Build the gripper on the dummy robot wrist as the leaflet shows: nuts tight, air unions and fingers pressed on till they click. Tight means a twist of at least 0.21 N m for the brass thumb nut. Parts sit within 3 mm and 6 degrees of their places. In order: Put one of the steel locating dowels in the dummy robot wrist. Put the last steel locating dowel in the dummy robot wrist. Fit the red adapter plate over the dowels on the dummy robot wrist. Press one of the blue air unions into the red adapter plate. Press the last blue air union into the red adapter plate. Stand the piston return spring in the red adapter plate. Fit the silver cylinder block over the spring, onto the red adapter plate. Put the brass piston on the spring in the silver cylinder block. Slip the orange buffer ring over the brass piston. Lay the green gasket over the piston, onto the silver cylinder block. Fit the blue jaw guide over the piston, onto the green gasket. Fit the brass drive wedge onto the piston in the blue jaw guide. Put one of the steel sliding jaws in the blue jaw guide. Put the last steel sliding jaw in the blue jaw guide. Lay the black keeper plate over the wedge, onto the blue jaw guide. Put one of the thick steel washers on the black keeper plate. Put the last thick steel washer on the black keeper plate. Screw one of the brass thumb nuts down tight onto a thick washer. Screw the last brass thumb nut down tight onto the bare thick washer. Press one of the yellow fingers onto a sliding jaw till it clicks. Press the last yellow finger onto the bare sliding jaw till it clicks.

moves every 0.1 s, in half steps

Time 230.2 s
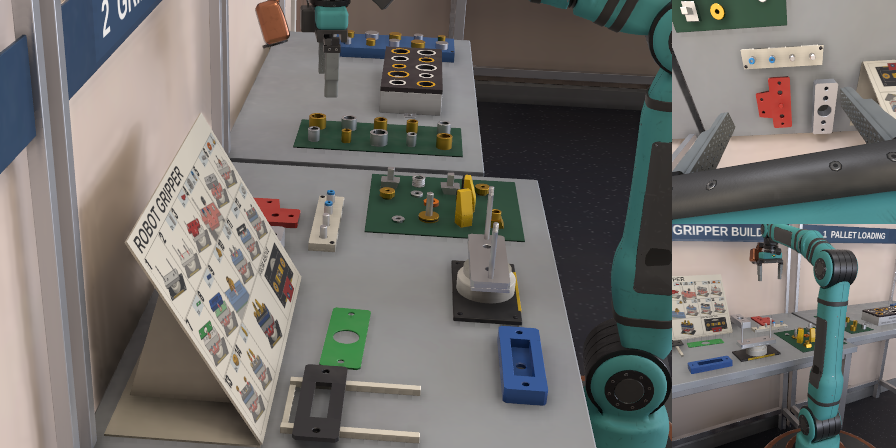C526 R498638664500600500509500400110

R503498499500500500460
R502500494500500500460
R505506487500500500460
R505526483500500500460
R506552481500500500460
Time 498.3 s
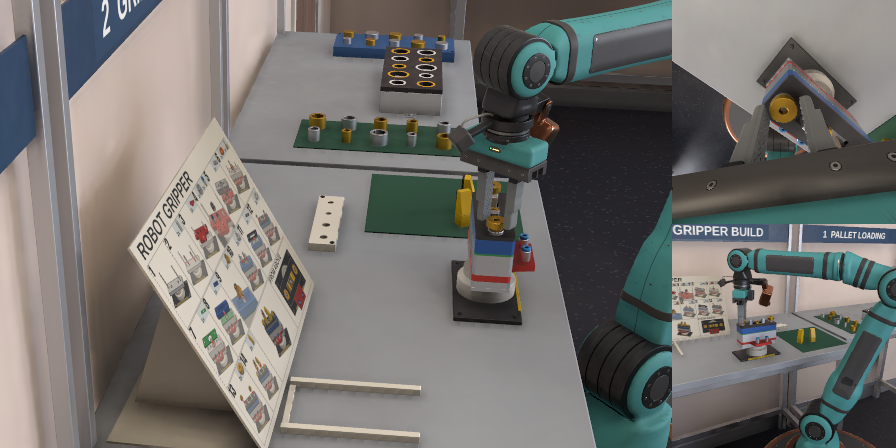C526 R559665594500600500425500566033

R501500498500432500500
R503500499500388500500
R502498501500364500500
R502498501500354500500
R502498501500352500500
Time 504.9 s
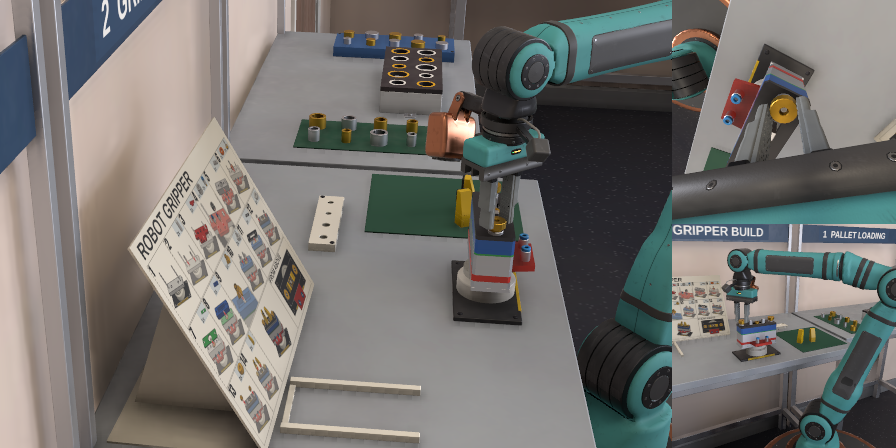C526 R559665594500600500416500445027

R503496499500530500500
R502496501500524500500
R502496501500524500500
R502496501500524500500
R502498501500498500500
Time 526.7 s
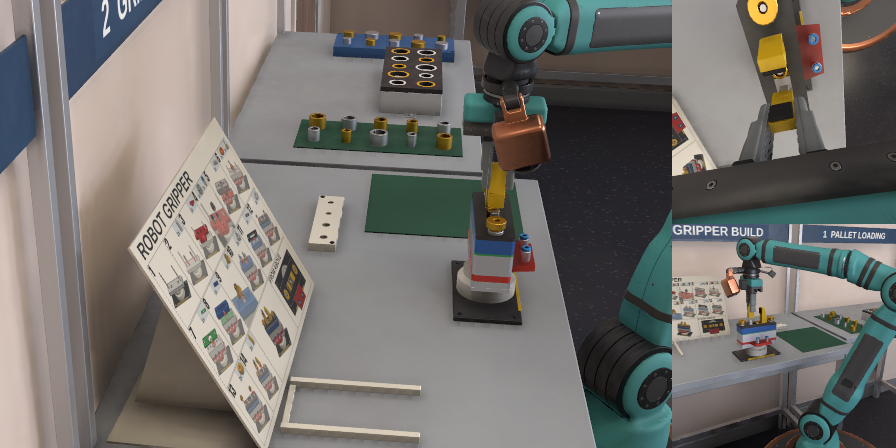C526 R560655603500600501600500492021

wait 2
R503500499
R503502499
R503504499
R503508499
R503510499
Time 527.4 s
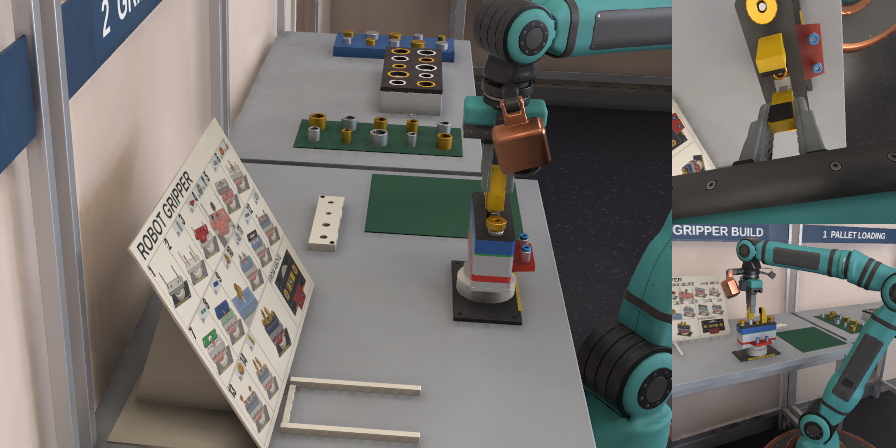C526 R560656603500600501600500492021

R502512501
R502512501
R502512501
R502510501
R502510501
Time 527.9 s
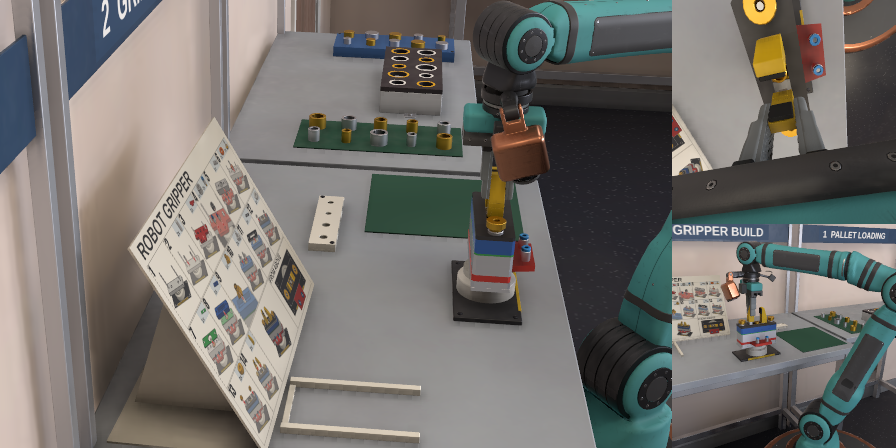C526 R560659603500600501600500492021

R502510501
R503510499
R503508499
R503506499
hold
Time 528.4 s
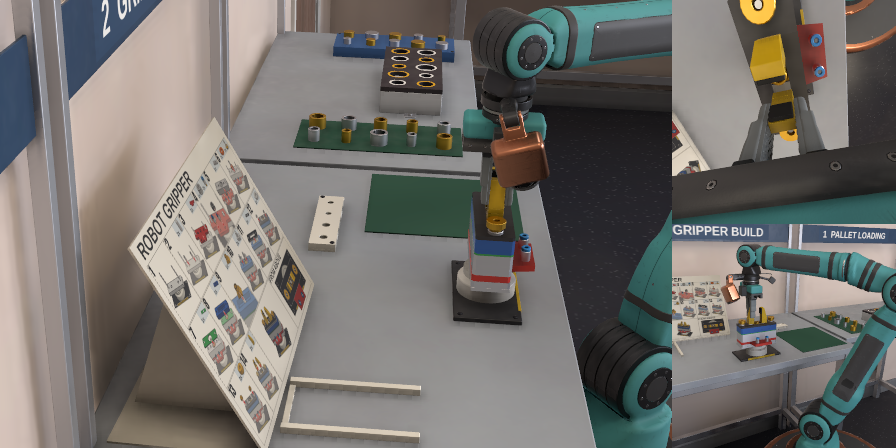C526 R560661603500600501600500492021

R502500501
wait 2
R502506501
R502510501
R500514500
R500516500
R500520500
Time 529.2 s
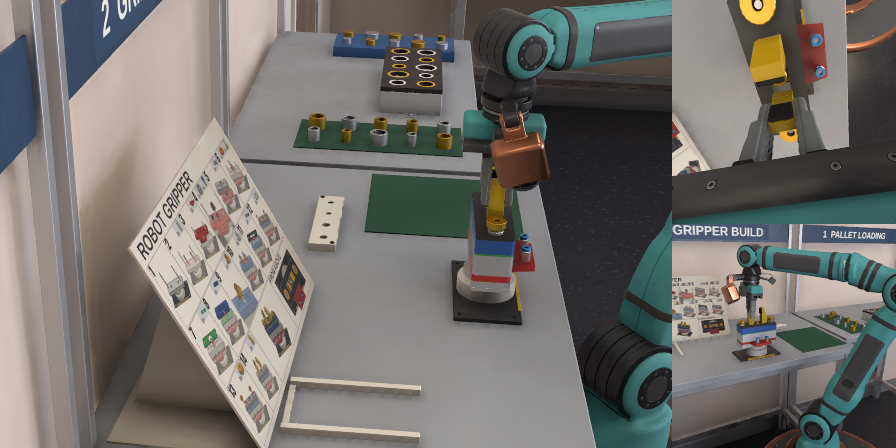C526 R560661603500600500600500492021

R502520501
hold
hold
R502516501
R502510501
R502504501
R502500501
R502496501
R502494501
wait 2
R501494498
hold
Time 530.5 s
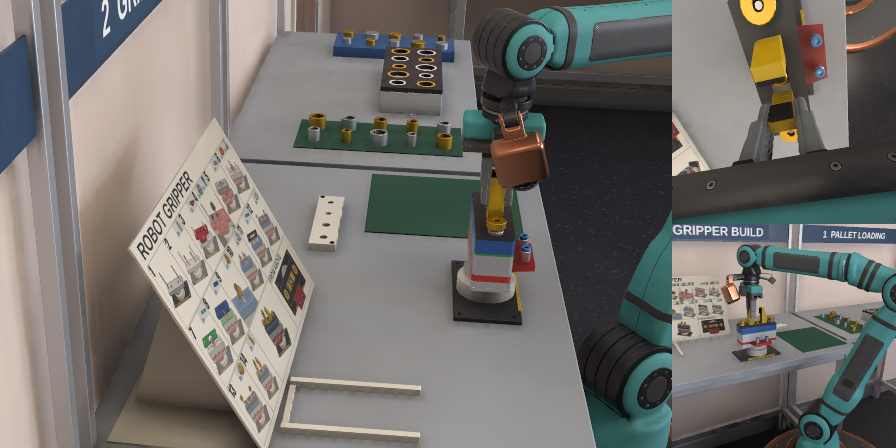C526 R560661603500600501600500492021

hold
R502498501
hold
hold
hold
R502498501500500500510
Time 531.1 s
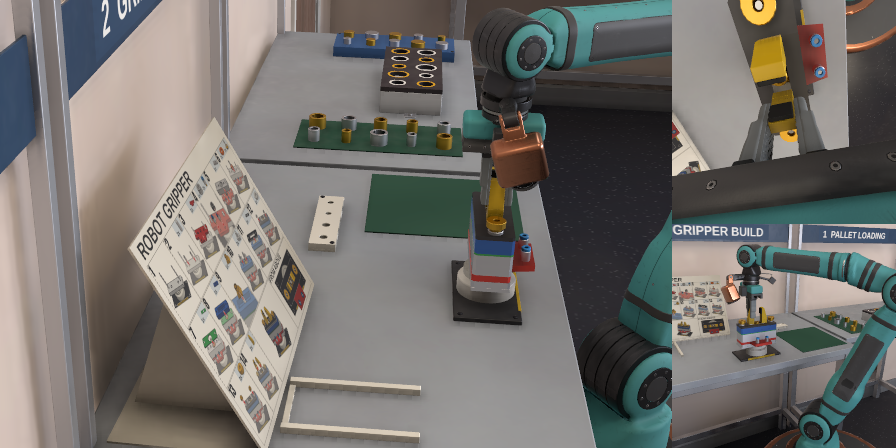C526 R560661603500600501600500492021

R502498501500500500509
hold
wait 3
R503488499
R501476498
R501456498
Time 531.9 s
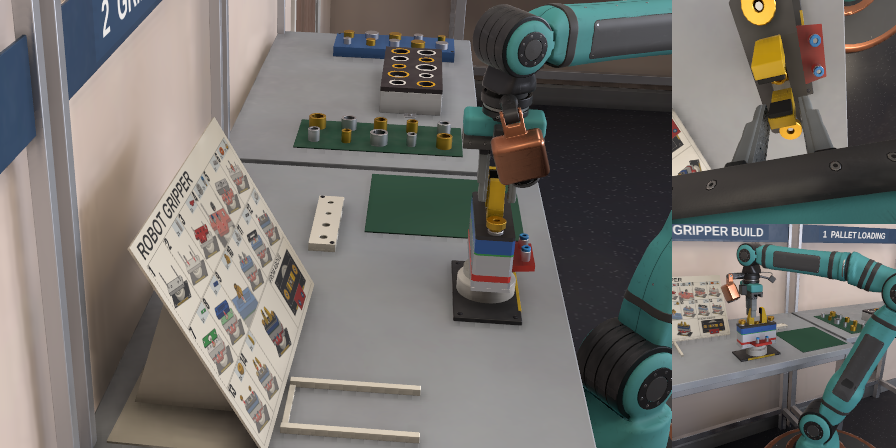C526 R560659603500600501600500492030

R500438500
R502418501
R502408501
R503408499
R503416499
